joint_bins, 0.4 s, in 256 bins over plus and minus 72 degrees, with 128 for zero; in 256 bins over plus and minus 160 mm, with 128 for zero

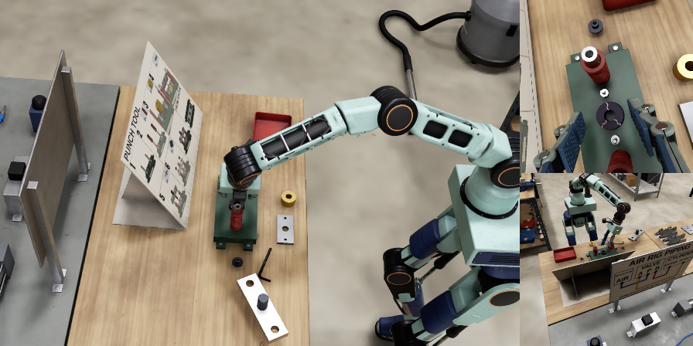R joints 1 60 28 53 -48 83 -62, 678 4 995, -1 -42 -91, -100 1 0, 56. Torso joints 397. Base. Camera 739 1086 2410, -6 -63 -77, -100 0 8

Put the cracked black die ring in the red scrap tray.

129 132 130 129 125 126 131 103 128 128 128 128
